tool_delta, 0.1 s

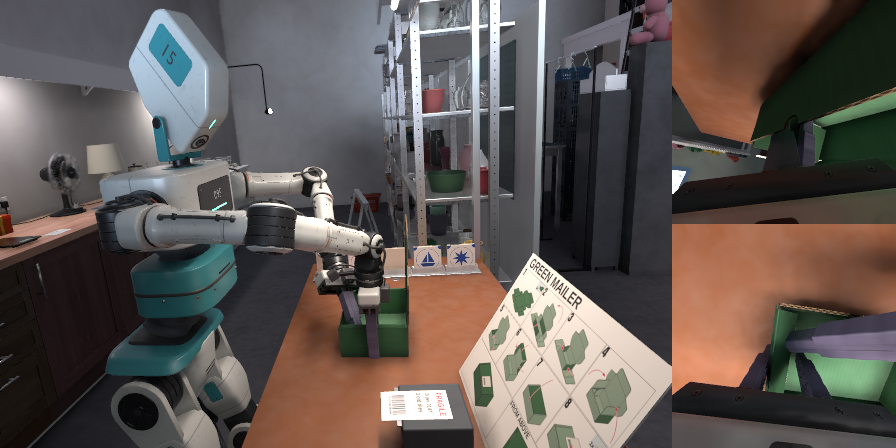R 48 538 947, 0 100 0, 13 0 99, 42. L 13 502 964, 23 64 -73, 83 26 49, 0. Base. Camera 552, -2 23 97, 100 8 0

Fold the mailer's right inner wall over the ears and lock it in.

R500500508501501501460 L500497509500500500500 B500500500
